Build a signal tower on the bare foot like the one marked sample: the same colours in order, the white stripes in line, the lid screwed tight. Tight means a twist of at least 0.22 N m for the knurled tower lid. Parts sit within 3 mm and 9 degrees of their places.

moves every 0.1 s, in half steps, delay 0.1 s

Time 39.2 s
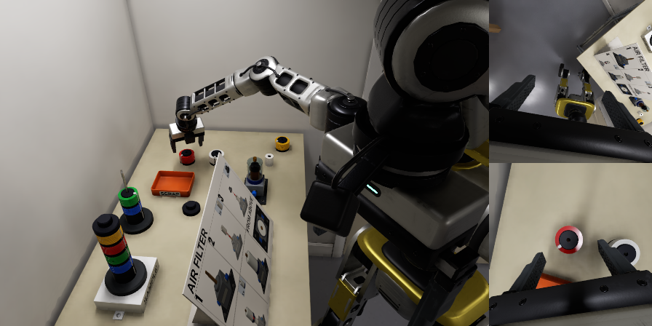C539 R441695515486593534592500538086e511611480 L525574299500600500449500586110e593542291

R494524506
R490546516
R489550518
R491544518e464534467
R492538513
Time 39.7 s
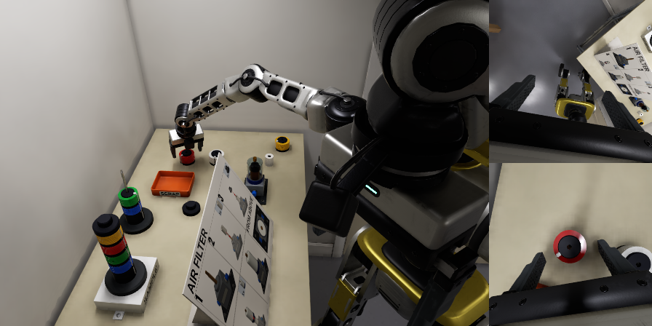C539 R439704518486593535592500539086e503614475 L524574299500600500449500586110e593542291

R495532512
R496522508
R498516507
R497510505
hold
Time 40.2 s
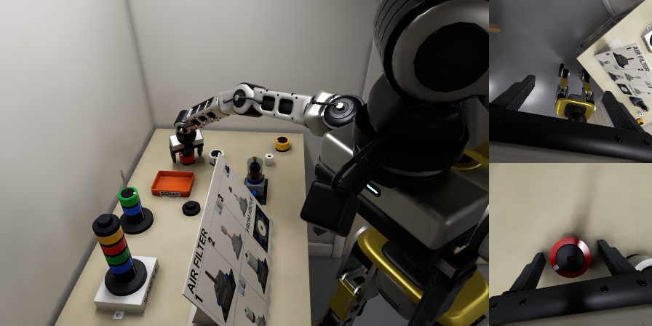C539 R438711520486593535592500539086e498623468 L525574299500600500449500586110e593542291

hold
hold
R500500500500500500460
R500500500500500500460
R500500500500500500460
R500500500500500500490
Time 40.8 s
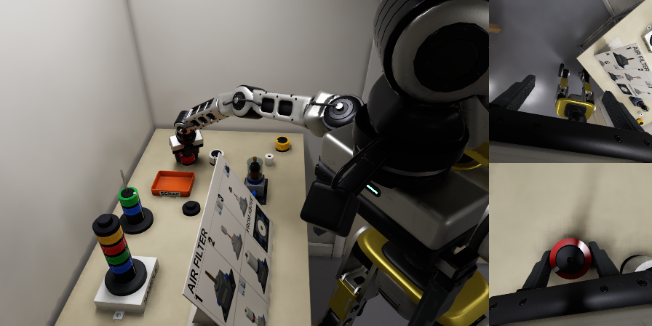C539 R437711521486593535592500539059e498624468 L525574299500600500449500586110e593542291

R500500500500500500490
R500500500500500500490
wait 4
R499480498500498500500
R498460492500494500500
R493446483500484500500
R486442471500472500500
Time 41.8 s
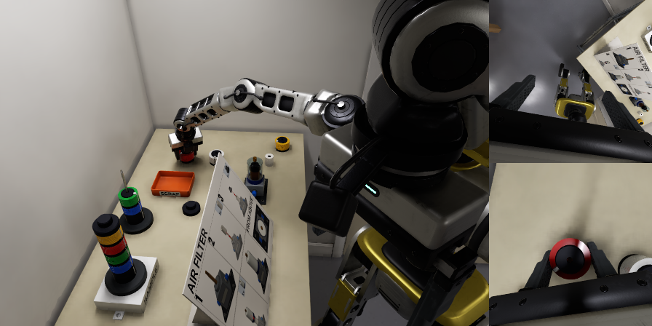C539 R437707520485593535591500540055e500619471 L524574299500600500449500586110e592542291

R479444454498458501500
R475450441498448501500
R473452435500442500500
R470454432500438500500
R469454430500438500500
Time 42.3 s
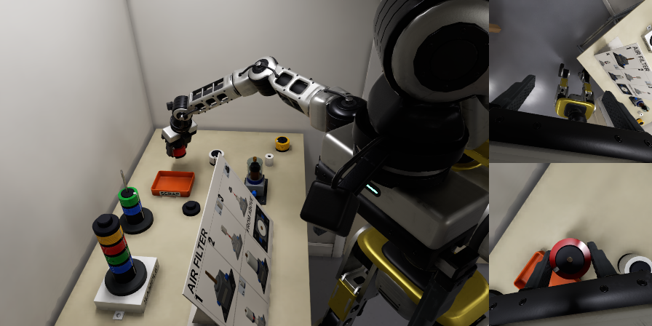C539 R431693507472593525567500574055e511611480 L525574299500600500449500586110e592542291

R471454430500438500500
R473454429498438501500
R473456431498438501500
R473456429500438500500
R475454428500438500500
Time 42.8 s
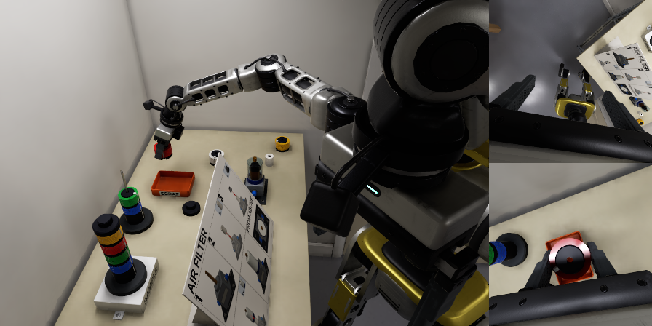C539 R424680487463593505514500599055e514610482 L525574299500600500449500586110e592542291

R475454428500438500500
R475454430500438500500
R475454430499436498500
R475454430500436500500
R477454430500438500500
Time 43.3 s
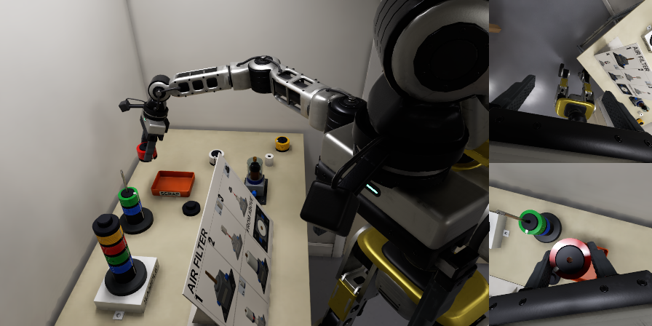C539 R417667468467593484456500590055e507609478 L525574299500600500449500586110e593542291

R478456433500440500500
R482462443500448500500e455486458
R486470456500460500500e467484462
R495484477500478500500
hold
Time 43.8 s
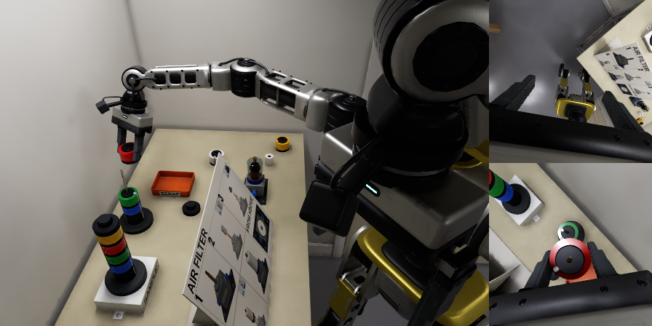C539 R412656451479593469418500557055e495606468 L525574299500600500449500586110e593542291

hold
hold
hold
R486502477
R475504455
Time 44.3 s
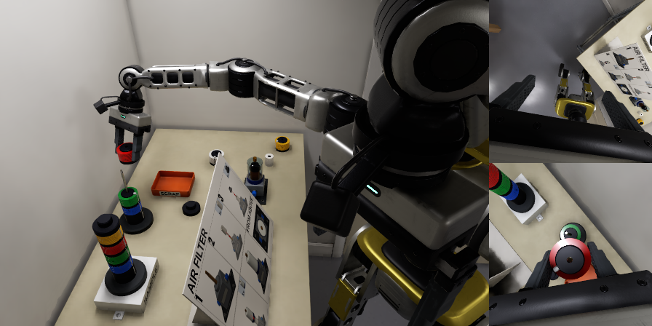C539 R412656450480593468416500554055e495606467 L525574299500600500449500586110e593542291

R476506457
R485508473
R494510487
R496514495
R497518499
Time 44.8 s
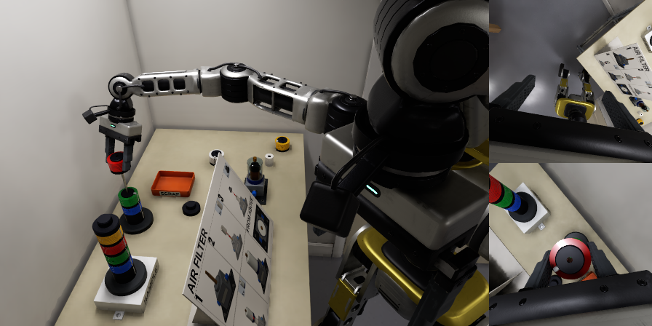C539 R407658442480593469416500554055e490606461 L525574299500600500449500586110e593542291

R499518498
R500516500
R501512502
R500506500
hold
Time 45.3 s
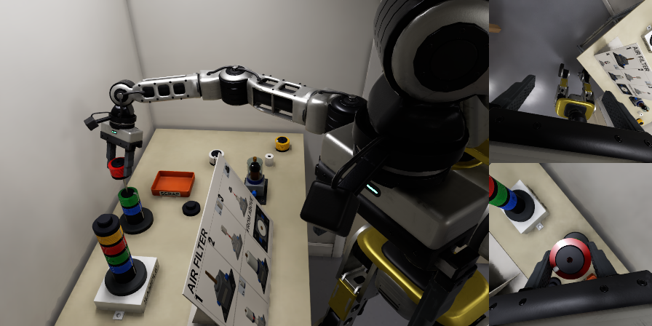C539 R407662442480593468416500554055e490608461 L525574299500600500449500586110e593542291

hold
hold
R500530500
R500560500
R500572500
R500568500
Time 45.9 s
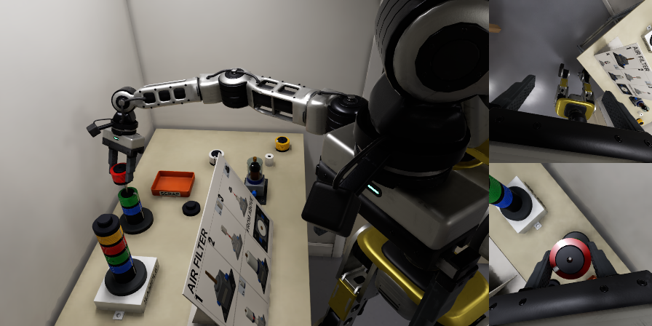C539 R407669442480593468416500554055e489610460 L525574299500600500449500586110e593542291

R500548500
R500526500
R500514500
R500512500
hold
